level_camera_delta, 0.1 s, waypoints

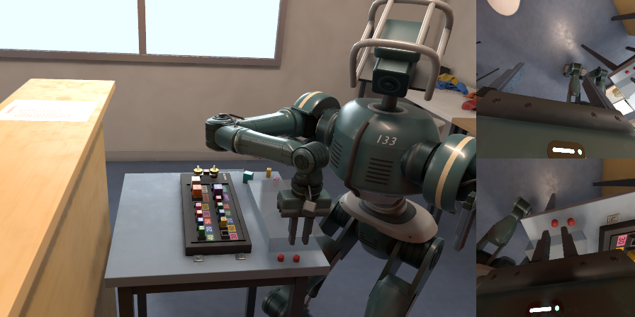R 178 555 797, 0 100 0, -99 0 -15, 22. L 411 359 483, 0 100 0, -66 0 75, 110. Base. Camera 620, 3 41 91, 100 -6 0

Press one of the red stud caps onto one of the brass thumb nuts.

R501506500499500500500 L500500500 B500500500
